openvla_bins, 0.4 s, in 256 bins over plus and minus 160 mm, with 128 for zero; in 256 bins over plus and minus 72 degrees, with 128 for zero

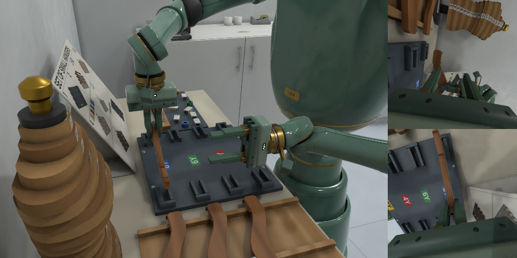R -98 8 751, 0 87 49, -96 14 -25, 11. L 46 41 669, -96 13 -23, 0 -87 -50, 52. Base. Camera 487, 0 -87 -49

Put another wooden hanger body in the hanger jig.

128 140 135 128 128 128 0 159 160 71 130 130 123 121 128 128 128
